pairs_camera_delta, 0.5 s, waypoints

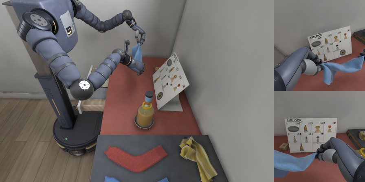R 20 -152 978, 11 21 97, 95 27 -17, 0, tips 17 45 125, 22 55 127, 4 50 126, -13 47 122, -28 49 109. L 23 -363 1085, -5 96 27, -99 -2 -10, 0, tips 15 -38 125, 21 -50 126, 4 -49 126, -12 -47 121, -27 -49 109. Base. Camera 1572, 8 -72 -69

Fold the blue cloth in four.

R: position x=+16 y=-21 z=-26 rotation rx=-10.2 ry=-2.1 rz=+0.1 thumb thumb_x=+0 thumb_y=+18 thumb_z=-6 index index_x=-1 index_y=-12 index_z=-4 middle middle_x=+0 middle_y=-5 middle_z=-3 ring ring_x=+0 ring_y=+0 ring_z=+0 little little_x=+0 little_y=+0 little_z=+0 | L: position x=-9 y=+18 z=+18 rotation rx=-5.1 ry=-7.3 rz=-9.3 thumb thumb_x=+1 thumb_y=-18 thumb_z=-6 index index_x=-1 index_y=+11 index_z=-4 middle middle_x=+1 middle_y=+5 middle_z=-3 little little_x=+0 little_y=+0 little_z=+0 | base forward=+0 left=+0 turn_left=+0.0
